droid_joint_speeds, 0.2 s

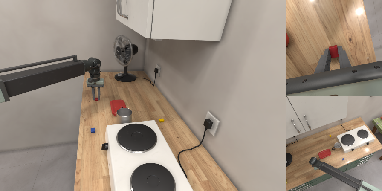R joints -84 364 0 -90 -42, 138 881 17, 0 1 -100, -81 -59 -1, 21. Torso joints 683. Camera 882 138 610, -40 79 -48, 87 49 8

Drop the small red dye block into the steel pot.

[0.00, 0.000, 0.00, 0.00, 0.00, 0.86, 0.084]
